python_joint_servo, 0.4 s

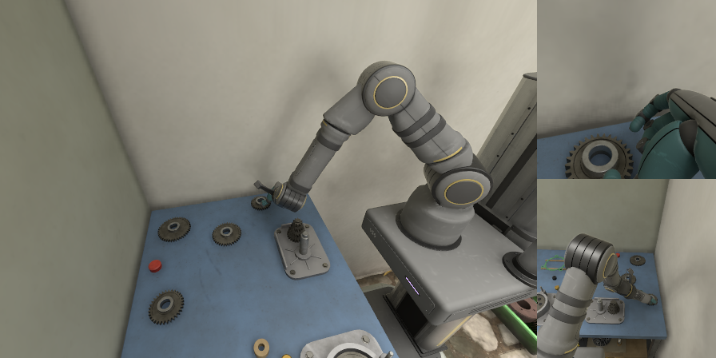R joints 29 40 10 116 88 -53 21, 422 -282 37, 48 -41 -78, -65 -76 0, 29, tips 13 11 91, 13 68 92, 5 36 62. Torso joints 542. Base. Camera 554 322 586, -18 -78 -60, -97 23 -1
arm.servo_j([0.506, 0.698, 0.174, 2.019, 1.536, -0.922, 0.365])
arm.gripper.move(0.029)
arm.move_thumb(0.013, 0.011, 0.091)
arm.move_index(0.013, 0.068, 0.092)
arm.move_middle(0.005, 0.036, 0.062)
torso.move(0.542)
base.move(0.000, 0.000, 0.000)

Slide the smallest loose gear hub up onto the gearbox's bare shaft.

arm.servo_j([0.509, 0.755, 0.165, 1.949, 1.538, -0.919, 0.349])
arm.move_thumb(0.013, 0.010, 0.091)
arm.move_middle(0.005, 0.036, 0.063)
